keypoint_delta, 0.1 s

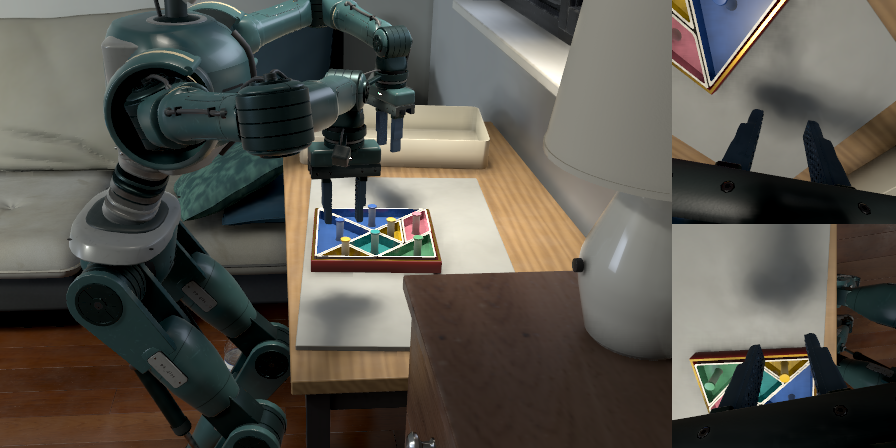R 16 538 1206, 0 100 0, -99 0 -16, 40. L 113 546 1593, 0 100 0, -50 0 87, 41. Base. Camera 695, 0 42 91, 100 -1 0

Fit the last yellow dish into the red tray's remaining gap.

done
